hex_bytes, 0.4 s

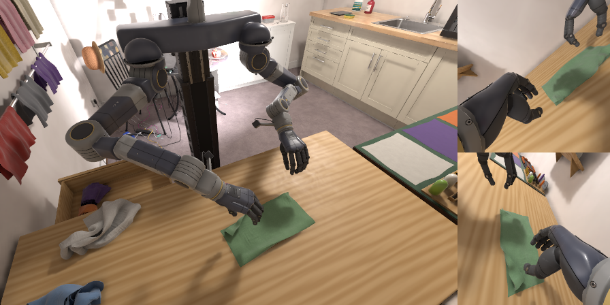R 32 577 361, 15 99 -3, 99 -15 -7, 45, tips 15 17 124, 21 77 125, 4 77 126, -13 77 122, -27 79 109. L 211 577 540, 10 91 -41, -23 42 88, 29, tips 15 -25 125, 21 -69 126, 4 -69 125, -13 -70 122, -28 -72 109. Base. Camera 1449, -2 67 74, 100 3 0

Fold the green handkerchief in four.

837A3492188E8554E38538008008008008008008008008008008008008008008007FB7FF803800800800B36800800800800800800800800800800800800800800800800800800
